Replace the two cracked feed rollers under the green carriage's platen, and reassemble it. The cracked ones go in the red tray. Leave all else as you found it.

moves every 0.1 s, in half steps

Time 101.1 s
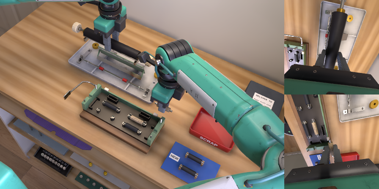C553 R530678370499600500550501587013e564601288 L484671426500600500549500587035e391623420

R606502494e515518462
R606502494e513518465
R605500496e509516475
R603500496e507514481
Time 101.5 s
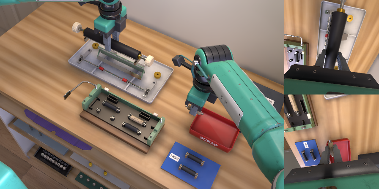C553 R553679369499600500550501587013e566604280 L484671426500600500549500587035e391623420

R602506495e506516489
R590524494e504520497
R573544496
R545564498
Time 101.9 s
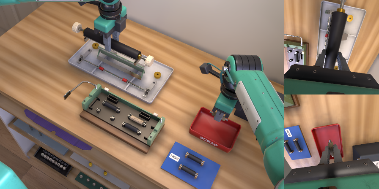C553 R569684368499600499550501587013e568608277 L484671426500600500549500587035e391623420

R518574498
R502568498
R498554498
R496530499
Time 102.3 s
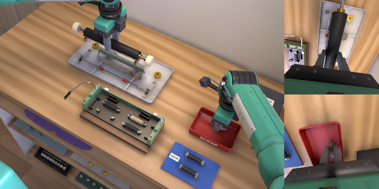C553 R573700368500600499550501587013e568615280 L484671426500600500549500587035e391623420

hold
hold
hold
R496502497500500500510
R496502497500500500507
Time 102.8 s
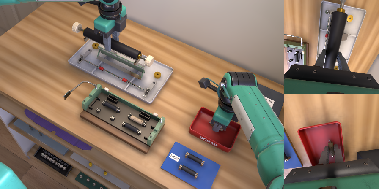C553 R572700368500600500550500587023e568615280 L484671426500600500549500587035e391623420

hold
R498498500
R498486500
R498462500e498484502
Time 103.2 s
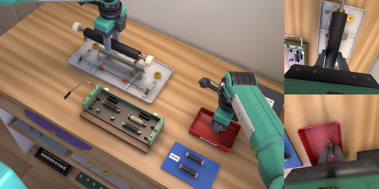C553 R573699368500600499550500587020e568615280 L484671426500600500549500587035e391623420

R493436493e498470488
R484420482 L496494497
R469430462
R454458439
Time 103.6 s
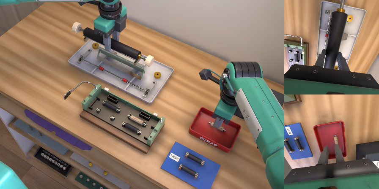C553 R568685363500600500550500587020e568609273 L484671426500600500549500587035e391623420

R444484422500500500500
R442494418e503502430
R440498417e501504434
R440500421e501512436
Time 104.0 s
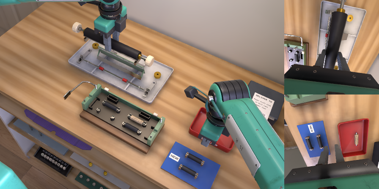C553 R556684346500600500550500587020e569609257 L484671426500600500549500587035e391623420

R452510435e498512451
R471526460e499510480
R486528484e502514498 L498496500
R493516495e501506506
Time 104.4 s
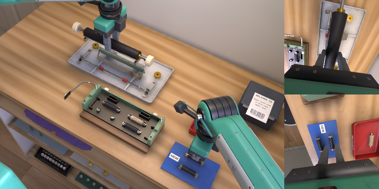C553 R551689339500600500550500587020e569612250 L484671426500600500549500587035e391623420

hold
hold
hold
hold
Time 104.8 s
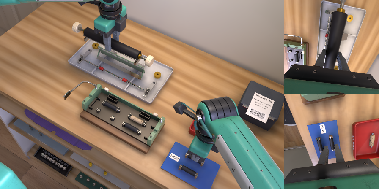C553 R551689339500600500550500587020e569612250 L484671426500600500549500587035e391623420

R498514500
R498530500
R498536500
R498532500
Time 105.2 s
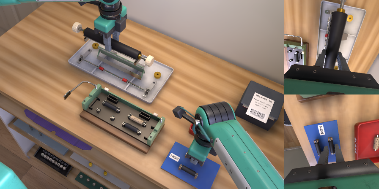C553 R551696339500600500550500587020e569614251 L484671426500600500549500587035e391623420

R498518500
hold
hold
R496498499500500500480
hold
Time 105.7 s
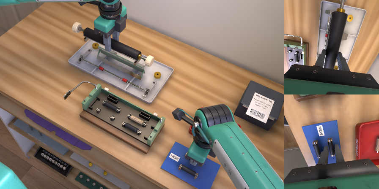C553 R551697339500600500550500587014e569615252 L484671426500600500549500587035e391623420

hold
hold
R498494498
R498478498
R498456500
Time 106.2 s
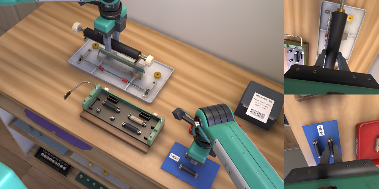C553 R551696339500600500550500587012e569614251 L484671426500600500549500587035e391623420

R496430501
R490416503e496474497
R466424514e498468518
R438442528e498464548
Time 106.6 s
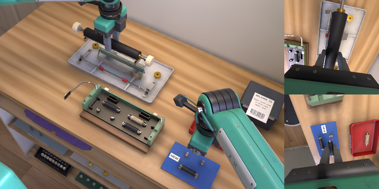C553 R549681340500600500550500587013e568610250 L484671426500600500549500587035e391623420

R416468539
R405486544
R403498546
R401498545e489476595
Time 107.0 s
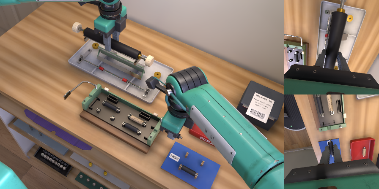C553 R530677350500600499550500587013e568604267 L484671426500600500549500587035e391623420

R403498544e483474597
R401498543e477476600
R401498543e470484601
R403498546e466486600
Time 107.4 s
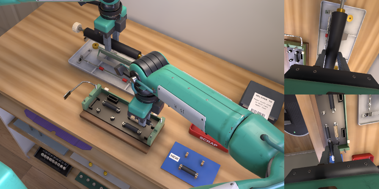C553 R512677358500600500550500587013e563598287 L484671426500600500549500587035e391623420

R403498546e460488600
R403498544e455490597
R408506540e454496591
R418516537
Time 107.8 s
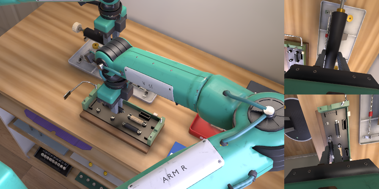C553 R492677368500600499550500587013e554596308 L484671426500600500549500587035e391623420

R448530525
R477538509
R494528499
hold
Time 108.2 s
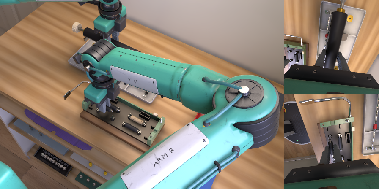C553 R483685373500600500550500587013e550599316 L484671426500600500549500587035e391623420

hold
hold
R500512498
R501526496
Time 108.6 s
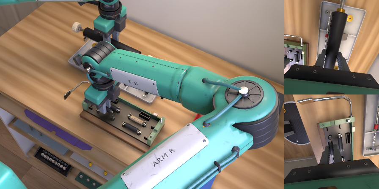C553 R483687373500600500550500587013e550600316 L484671426500600500549500587035e391623420

R501530496502500500500
R498522498
R498514498
R500508498
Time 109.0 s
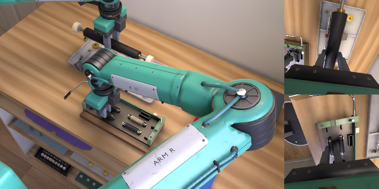C553 R483691372500600501550499587013e550603317 L484671426500600500549500587035e391623420

R498504500
R496504499
R496504497
R498502498
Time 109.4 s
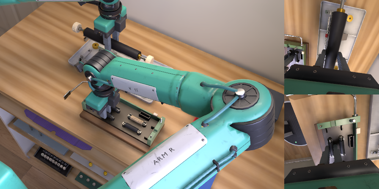C553 R483693372500600501550499587013e550604318 L484671426500600500549500587035e391623420

hold
R500500500
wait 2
R500500498500500500510
R500500498500500500506
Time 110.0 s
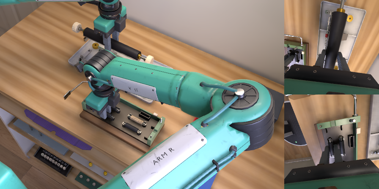C553 R483693372500600500550500587023e550604318 L484671426500600500549500587035e391623420

hold
hold
R498484498
R498462498e499478492
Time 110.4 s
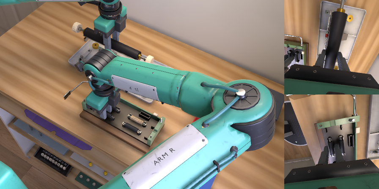C553 R483691372500600500550500587019e550603317 L484671426500600500549500587035e391623420

R519454494e509476475
R552464487e529484449
R579480480
R592492478
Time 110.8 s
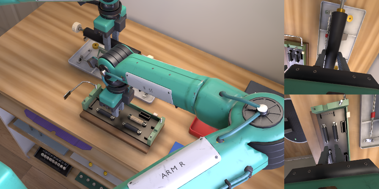C553 R495685370500600500550500587019e555599308 L484671426500600500549500587035e391623420

R583496481
R562498486
R538498491
R515498496
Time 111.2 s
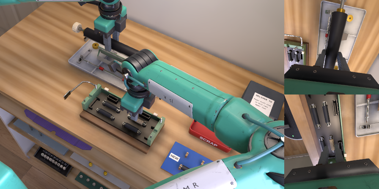C553 R507685367499600500550500587019e561602296 L484671426500600500549500587035e391623420

R502498498
hold
hold
R498514500
R498530500
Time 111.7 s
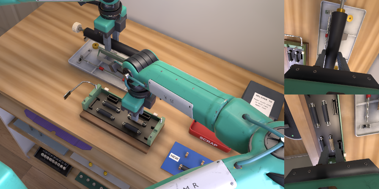C553 R508686367500600500550500587019e561602296 L484671426500600500549500587035e391623420

R498536498e496512516
R498532498e496512514
R498518500
R498506500
